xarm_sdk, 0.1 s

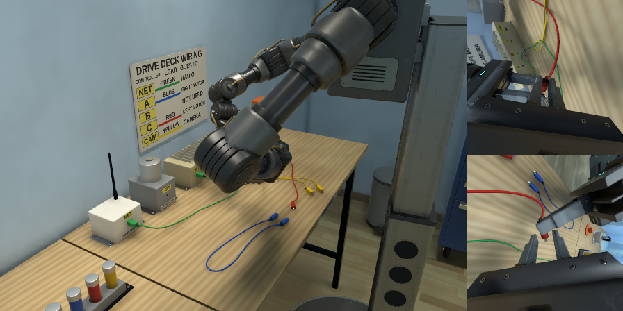R 405 86 116, -41 60 -69, -30 63 72, 30. L 379 83 115, 56 -47 -68, -31 64 -70, 13. Base. Camera 12 1101 681, 33 -84 -42, -93 -36 0
right.set_servo_cartesian([405.2, 86.1, 115.9, 134.0, -4.2, -149.9])
right.set_gripper_position(230)
left.set_servo_cartesian([378.5, 83.3, 114.7, -134.3, 12.1, -142.0])
left.set_gripper_position(98)
base.move(0.0, 0.0, 0.0)

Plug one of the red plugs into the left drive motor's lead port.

right.set_servo_cartesian([405.5, 85.3, 116.8, 134.0, -4.2, -149.9])
left.set_servo_cartesian([377.9, 83.4, 114.6, -134.3, 12.1, -142.0])
left.set_gripper_position(0)
